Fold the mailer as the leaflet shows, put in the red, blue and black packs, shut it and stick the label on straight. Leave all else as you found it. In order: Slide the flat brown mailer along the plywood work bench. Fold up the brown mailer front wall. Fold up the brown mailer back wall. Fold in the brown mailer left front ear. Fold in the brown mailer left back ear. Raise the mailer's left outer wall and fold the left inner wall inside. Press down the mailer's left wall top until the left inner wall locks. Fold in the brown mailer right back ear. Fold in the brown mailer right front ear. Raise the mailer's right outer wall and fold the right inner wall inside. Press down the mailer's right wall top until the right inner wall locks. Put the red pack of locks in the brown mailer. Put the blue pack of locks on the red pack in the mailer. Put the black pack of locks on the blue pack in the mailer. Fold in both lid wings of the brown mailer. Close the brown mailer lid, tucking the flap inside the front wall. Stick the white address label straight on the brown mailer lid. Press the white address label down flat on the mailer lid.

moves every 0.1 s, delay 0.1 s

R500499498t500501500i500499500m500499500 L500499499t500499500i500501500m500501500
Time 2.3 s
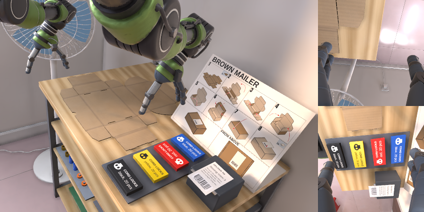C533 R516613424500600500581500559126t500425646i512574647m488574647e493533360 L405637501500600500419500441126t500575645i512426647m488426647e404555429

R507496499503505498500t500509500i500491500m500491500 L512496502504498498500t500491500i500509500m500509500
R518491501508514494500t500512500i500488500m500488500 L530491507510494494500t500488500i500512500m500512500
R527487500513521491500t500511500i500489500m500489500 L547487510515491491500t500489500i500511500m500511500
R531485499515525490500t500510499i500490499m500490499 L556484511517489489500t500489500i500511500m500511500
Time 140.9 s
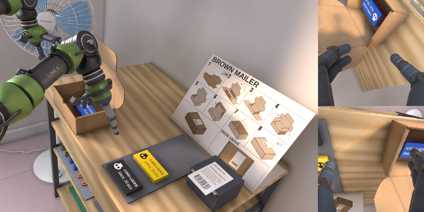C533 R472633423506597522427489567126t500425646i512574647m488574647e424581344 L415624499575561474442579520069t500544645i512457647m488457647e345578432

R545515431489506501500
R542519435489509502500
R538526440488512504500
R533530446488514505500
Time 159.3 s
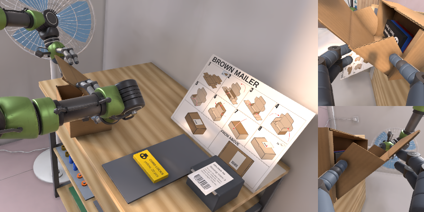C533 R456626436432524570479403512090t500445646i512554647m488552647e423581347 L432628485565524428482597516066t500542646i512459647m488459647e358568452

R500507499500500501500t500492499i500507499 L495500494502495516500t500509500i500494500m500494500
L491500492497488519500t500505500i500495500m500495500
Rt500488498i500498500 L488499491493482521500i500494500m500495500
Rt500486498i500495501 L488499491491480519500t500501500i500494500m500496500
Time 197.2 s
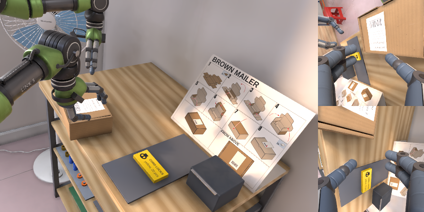C533 R465622422547573550550432553049t500466646i512533647m488532647e416576323 L453617475508570429492572569050t500534645i512468646m488467647e382559448

R498499498
hold
hold
R499500499
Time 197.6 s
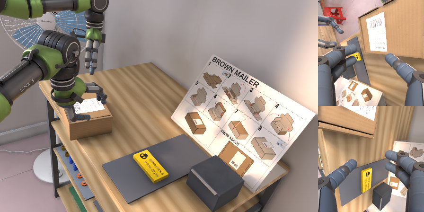C533 R465622421547573550550432553049t500466646i512533647m488532647e416576323 L453617474508570429492572569050t500534645i512468646m488467647e382559448

hold
hold
hold
hold
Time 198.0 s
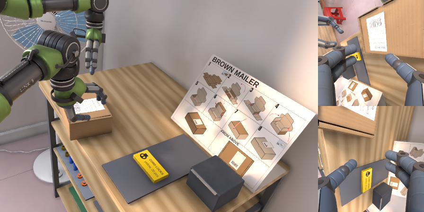C533 R465622421547573550550432553049t500466646i512533647m488532647e416576322 L453617475508570429492572569050t500534645i512468646m488467647e382559448

hold
hold
hold
hold
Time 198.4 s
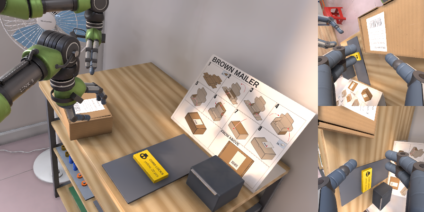C533 R465622421547573550550432553049t500466646i512533647m488532647e416576322 L453617474508570429492572569050t500534645i512468646m488467647e382559448

done
